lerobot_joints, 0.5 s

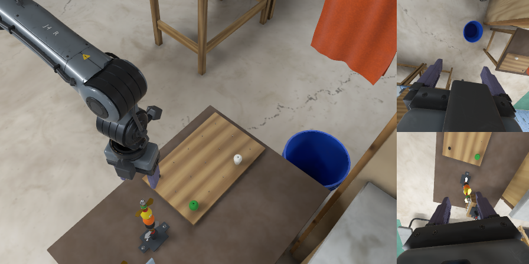R joints -38 96 29 97 -80 3 165, 376 -568 321, 1 0 -100, 90 43 1, 60. L joints 139 -9 129 78 74 52 -149, 541 374 592, 0 0 -100, 0 -100 0, 94. Torso joints 647. Base. Camera 710 -742 1040, -37 40 -84, 74 68 0
{"right_j1.pos": -37.7, "right_j2.pos": 95.8, "right_j3.pos": 28.8, "right_j4.pos": 97.3, "right_j5.pos": -80.0, "right_j6.pos": 3.3, "right_j7.pos": 165.3, "right_grip.pos": 64, "left_j1.pos": 138.7, "left_j2.pos": -9.4, "left_j3.pos": 129.4, "left_j4.pos": 78.2, "left_j5.pos": 74.3, "left_j6.pos": 52.3, "left_j7.pos": -148.8, "left_grip.pos": 100, "t1.pos": 646.9, "forward.pos": 0.0, "left.pos": 0.0, "turn_left.pos": 0.0}

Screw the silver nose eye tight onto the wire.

{"right_j1.pos": -14.5, "right_j2.pos": 93.0, "right_j3.pos": 9.6, "right_j4.pos": 103.0, "right_j5.pos": -84.2, "right_j6.pos": 1.7, "right_j7.pos": 168.2, "right_grip.pos": 64, "left_j1.pos": 138.7, "left_j2.pos": -9.4, "left_j3.pos": 129.6, "left_j4.pos": 78.2, "left_j5.pos": 74.1, "left_j6.pos": 52.4, "left_j7.pos": -148.9, "left_grip.pos": 100, "t1.pos": 646.7, "forward.pos": 0.0, "left.pos": -0.1, "turn_left.pos": 0.0}
